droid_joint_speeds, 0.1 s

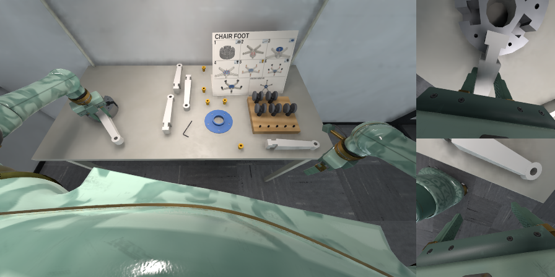R joints 32 71 -51 114 93 -92 21, 355 -374 96, -1 0 -100, 71 -71 -1, 110. L joints 39 67 -48 64 101 -84 -114, 415 586 67, 1 0 -100, 77 -64 0, 36. Torso joints 381. Base. Camera 114 12 618, 45 9 -89, 19 -98 0

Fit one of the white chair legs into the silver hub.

[0.01, -0.01, 0.00, -0.01, 0.00, -0.02, 0.00, 0.00, -0.05, -0.16, 0.00, -0.23, -0.11, 0.16, -0.17, 0.77, 0.000, 0.000, 0.000, 0.00]
